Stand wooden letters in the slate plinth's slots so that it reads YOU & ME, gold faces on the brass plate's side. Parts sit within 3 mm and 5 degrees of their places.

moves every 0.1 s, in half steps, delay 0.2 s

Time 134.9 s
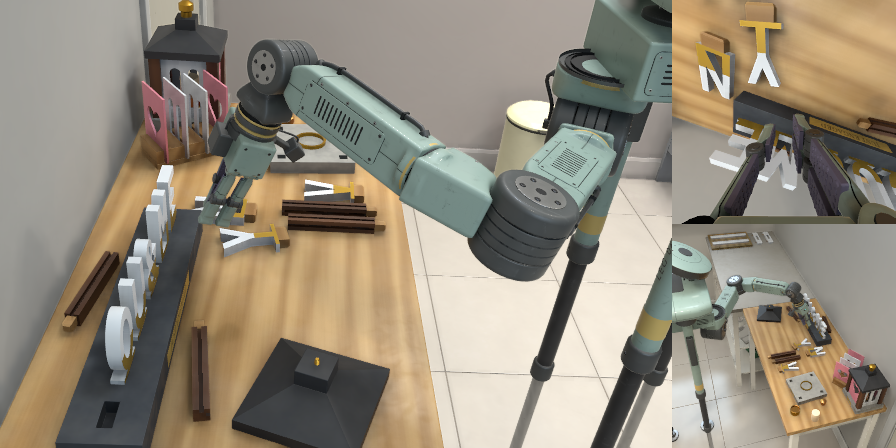C534 R467642469467594506534518408022e555603410

R504526518506480466500
R504526520506480466500
R504526518504480468500
R504524518502482468500
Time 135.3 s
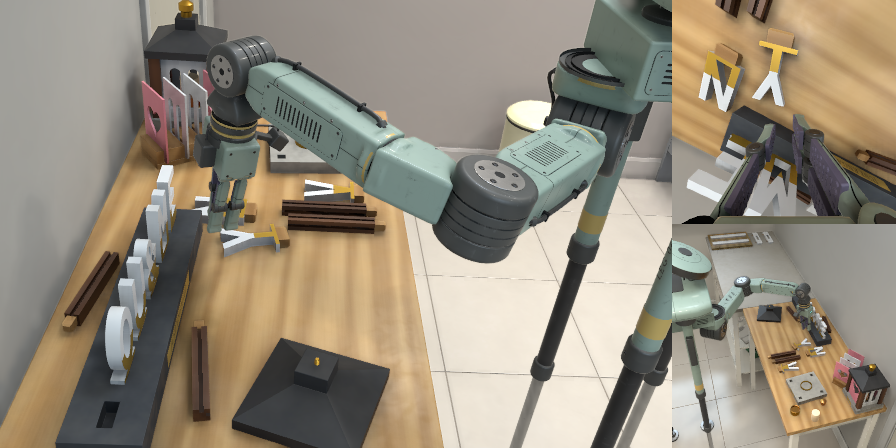C534 R468648473491599509550513414022e546603417

R504524518502484472500
R504526518500488482500
R504520514500494490500
R502510506500498496500
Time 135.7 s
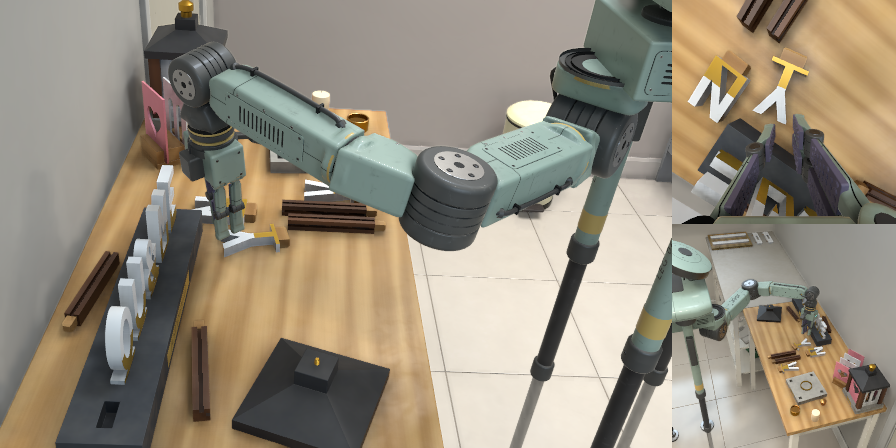C534 R469653477511599511562502422022e539605424

R500502502
hold
hold
R500514500e500496500
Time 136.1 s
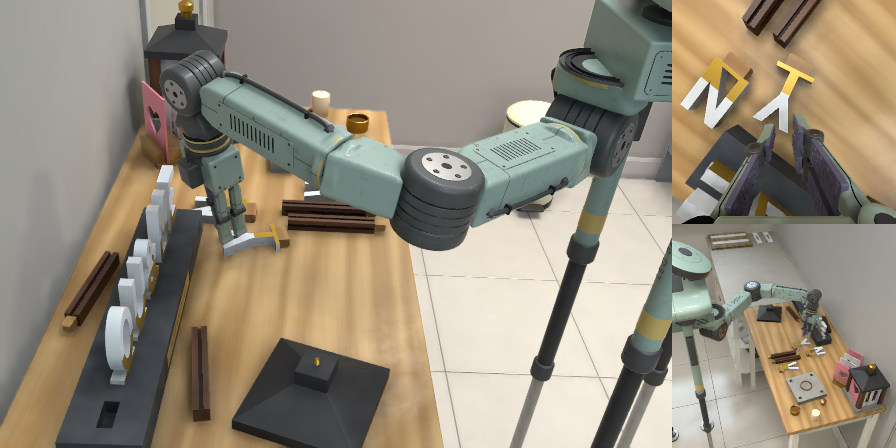C534 R469655478513598511563500423022e538606424

R498528500e502506498
R500534500
R500532500
R500528500
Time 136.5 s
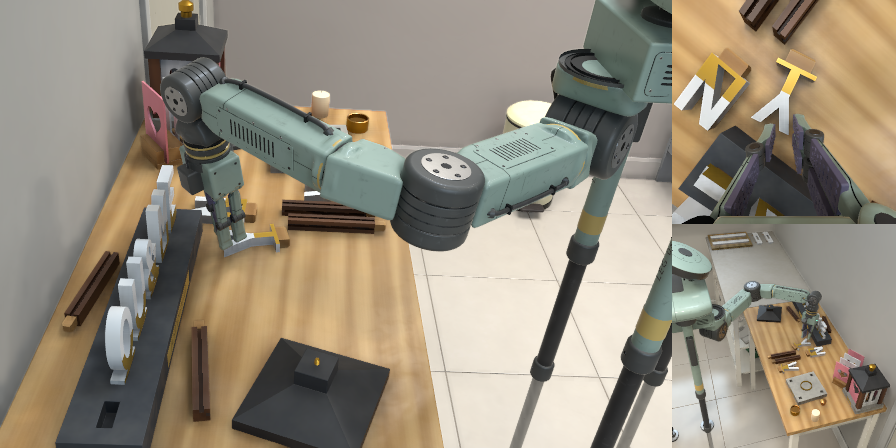C534 R469659478513598511563500423022e538607424

R500520500500500500478
hold
R500504500
hold
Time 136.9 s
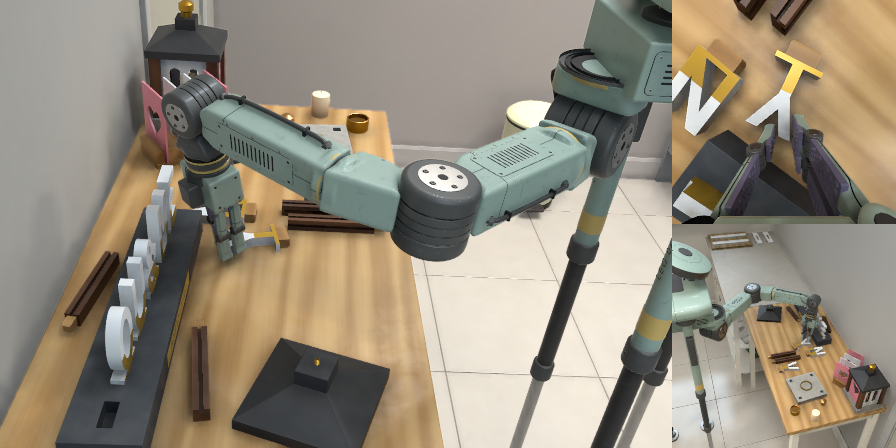C534 R469664478513598511563500423013e538609424

hold
hold
hold
hold
